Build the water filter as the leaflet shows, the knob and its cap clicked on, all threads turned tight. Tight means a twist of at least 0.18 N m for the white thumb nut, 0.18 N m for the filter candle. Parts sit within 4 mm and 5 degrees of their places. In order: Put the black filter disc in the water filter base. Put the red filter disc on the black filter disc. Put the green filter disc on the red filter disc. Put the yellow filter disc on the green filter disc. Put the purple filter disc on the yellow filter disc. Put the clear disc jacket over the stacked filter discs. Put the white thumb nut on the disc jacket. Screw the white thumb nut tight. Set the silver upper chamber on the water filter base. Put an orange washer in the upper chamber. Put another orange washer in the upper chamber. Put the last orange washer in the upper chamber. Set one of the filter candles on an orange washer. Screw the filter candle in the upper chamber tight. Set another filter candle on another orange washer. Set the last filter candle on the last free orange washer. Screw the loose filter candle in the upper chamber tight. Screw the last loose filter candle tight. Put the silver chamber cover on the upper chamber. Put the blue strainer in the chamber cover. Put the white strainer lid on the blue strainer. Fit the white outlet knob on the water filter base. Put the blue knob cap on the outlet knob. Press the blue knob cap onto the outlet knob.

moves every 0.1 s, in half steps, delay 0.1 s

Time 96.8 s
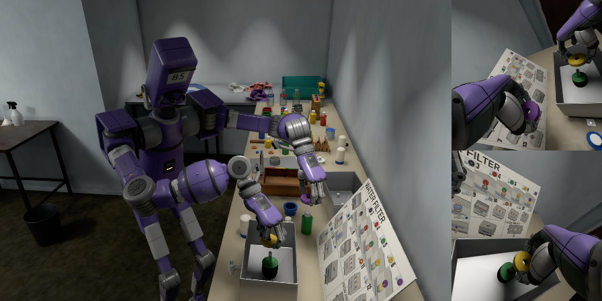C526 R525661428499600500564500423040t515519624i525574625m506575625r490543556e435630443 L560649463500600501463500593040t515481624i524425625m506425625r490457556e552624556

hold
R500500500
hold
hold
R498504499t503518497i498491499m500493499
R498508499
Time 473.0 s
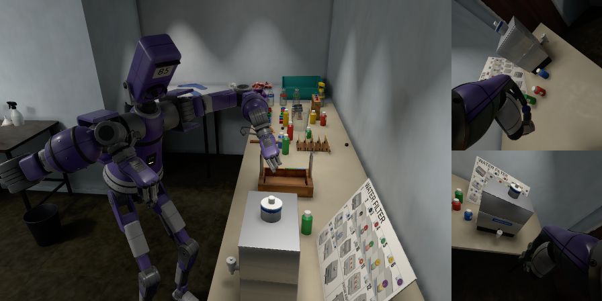C526 R431630436499600500577501436000t511543619i524547624m504550626r490541560e341607449 L537659519531595500500500600005t517469607i518440608m506456567r490459560e519608617

Ri501503501 B491485445
Ri500503501m500499499 B492487454
Ri500502501 B494490464
Rt498500501 B496493475
B498496486
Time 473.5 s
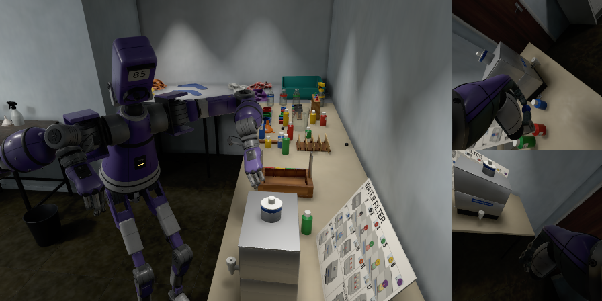C526 R403630431499600500565501424000t511543619i524548625m504550626r490541560e316607459 L521659497530595495517500599005t517469607i518440608m506456567r490459560e519608596

hold
Rt498491501i500502500m501500500r500499506
Rt498492501m501500500
Rt498492501
Rt500495501
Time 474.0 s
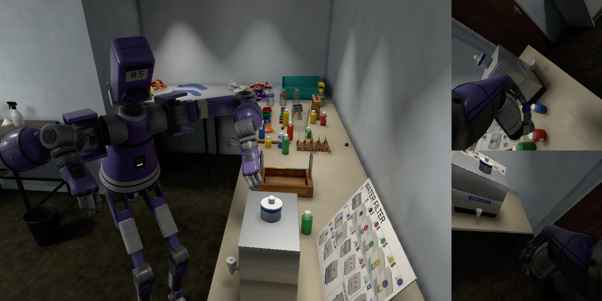C526 R402630431499600500565501424000t509536621i524550625m504551626r490540566e315607459 L520659496530595494517500599005t517469607i518440608m506456567r490459560e519608596

Rt502497502
Rt503498502m501500500
Rt503496501m501500499
Rt504515495i497491497m500491495r500500499
Rt506533484i495483491m499483488r500500497
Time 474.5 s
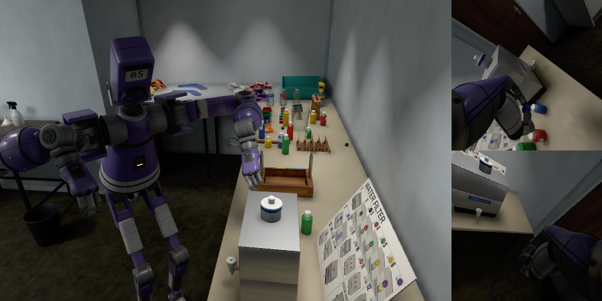C526 R402630431499600500565501424001t512533622i523549625m505549625r490540566e315607459 L520659496530595494517500598005t517469607i518440608m506456567r490459560e519608596

Rt508544474i493477487m498478484
Rt506533481i495483490m499483488r500500497 L500492500
Rt505524487i497487493m498487492r500500497 L500462500
Rt504517491i498492495m498491494 L499428494
Rt503510495i499495498m498495497r500500497 L490408476
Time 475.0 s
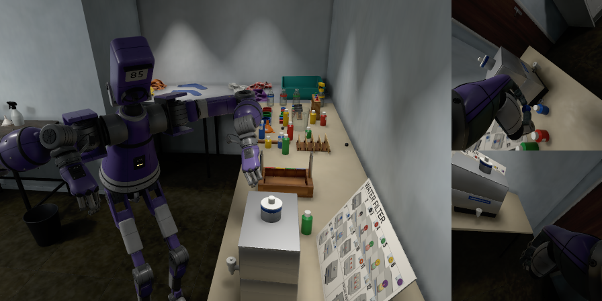C526 R402630431499600500565501424000t514543620i523545623m507546624r490540561e315607459 L520651495530595494517501599005t517469607i518440608m506456567r490459560e519606595

Rt501503498i500499500m497499499r500501497 L481406447
Rt500494501i499504502m497503501 L467436414e510460405
Rt500491502i500504501m501504502r500501497 L457468390e503464385
Ri501503501r500501498 L454482380e494468376
Rt501505499i499497499m500497499r500501501 L456486379t501499499e482474375
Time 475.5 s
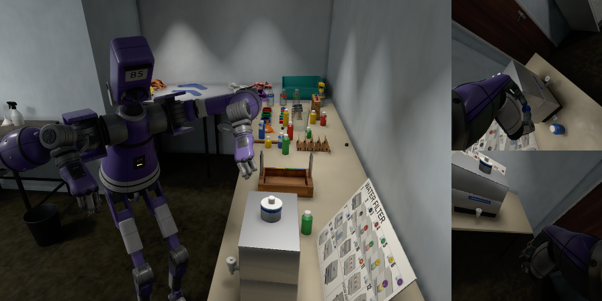C526 R402630431499600500565501424000t515536621i524549625m504550625r490542557e315607459 L512636472530595495517500599005t517469607i518440608m506456567r490459560e520597570

Rt504526489i496487494m499487492r500500502 L454484377t501498499i501503498r500500499e472476376
Rt507540476i493478487m498479485r500500501 L454486377m500499499r500499499
Rt506533480i493483490m498483488r500501498 L454486377t500497499i501504498m500499498r500499498
Rt503524486i495489494m496488492 L457504387m500500497r500499498
Rt502516491i497491496m497492495r500501498 L467548411m500500497r500499498
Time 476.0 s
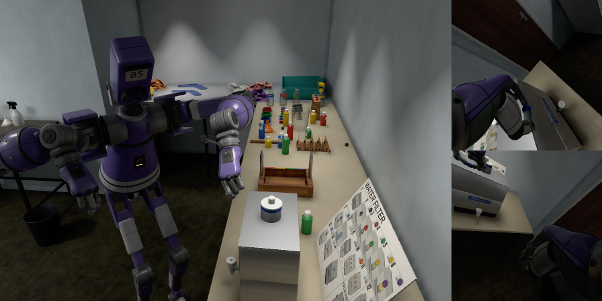C526 R402630431499600500565501424000t515544619i522547624m506546623r490543557e315607459 L499633440530595495517499599006t518468607i519440607m506456565r490458558e509594537

Rt501508495i500494497m497496498r500501498 L480592442t500496498i501506497r500499498e475538448
Rt500501498i503496499m497500501r500501498 L494620474498500499500
Rt498492502i500503502m497504503r500501498 L500630493
Rt499489503i501505502m500506503r500500499 L502626501
Rm501505502r500499502 L500620503t500497499i501505498e501556496
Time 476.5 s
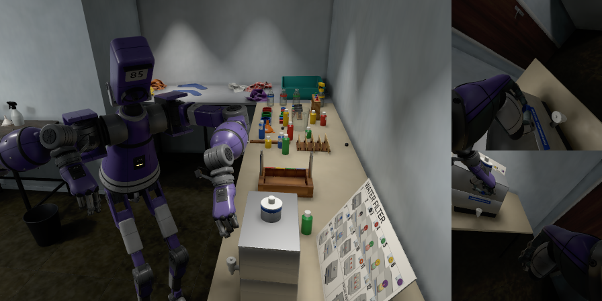C526 R402630431499600500565501424000t515538620i525550626m504549625r490544554e315607459 L497662432530595495517500599005t518468606i519440607m506456563r490457556e506608529

Rt501505498i499496498m500497498r500498504 L500594503t499499500i500504499m500500501r500501501e498542496
Rt504527488i496487493m499486491r500498504 L502568501i500503499m500500502r500501502e497532498
Rt507541476i493480488m498479485r500499502 L502536501m500500503r500501503
Rt506534480i494486491m498484488r500501498 Lt500498499m500500503
Rt504525486i496491495m496489493
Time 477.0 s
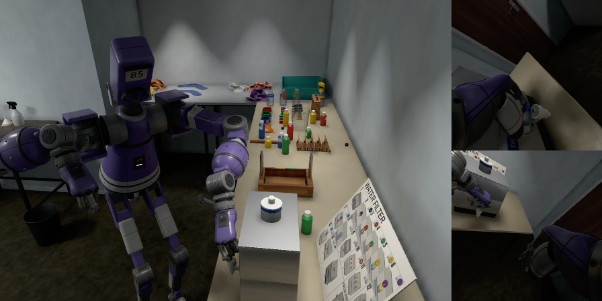C526 R402630431499600500565501424000t515543619i523545624m507546623r490542558e315607459 L497678432530595495517500599006t518469607i518440608m506456566r490458559e505615529

Rt503517491i498493496m497492495
Rt502509495i501495498m497496498r500501498 L500500500
Rt501501498i505498499m496500500r500501498 L498504499
Rt499492501i501504502m497504503r500501498 L498508499
Rt499488503i501505502m500505503r500501500 L498510499
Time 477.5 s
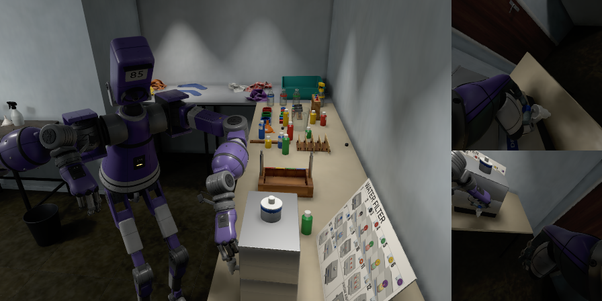C526 R402630431499600500565501424000t515542618i525548625m504547624r490544554e315607459 L497678432530595495517500598006t518468607i518440608m506456567r490458559e505615528

Rt499490503r500499502 L501510498
Rt502514495i497491496m500492495r500498504 L500510500
Rt505535482i494482490m499482487 L500508500
Rt507541475i493480487m499479484r500500501 L500508500
Rt506531481i495485490m499486490r500501498 L500508500
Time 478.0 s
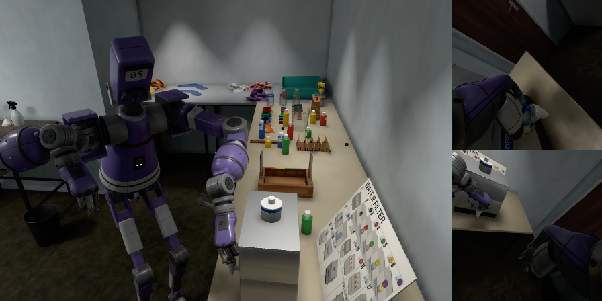C526 R402630431499600500565501424000t515544618i522547624m506545622r490542558e315607459 L497681432530595495517500598006t518468607i518440608m506456567r490458559e505617528

Rt503522487i498487493m498489493 L500506500
Rt502514492i499491496m498493496r500501498 L500506500
Rt500507496i501494499m497497499r500501498 L500506500
Rt499499499i503498500m497501501r500501498 L500506500
Rt497491501i500504501m497505503r500501498
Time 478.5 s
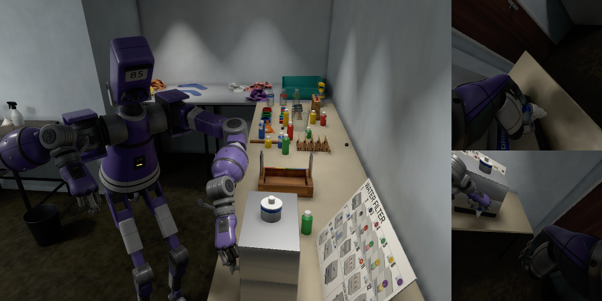C526 R402630431499600500565501424000t515544618i525548625m504546623r490544554e315607459 L497683432530595495517500599006t518468607i518440608m506456567r490458559e504618528

Rt498488503i501505502m500506504r499500500
Rr500499503
Rt501505499i500499500m500497498r500498505
Rt504527489i495486494m499486491 Li500502499
Rt507542476i492477487m499478484r500499502 Lt500499500i500501500
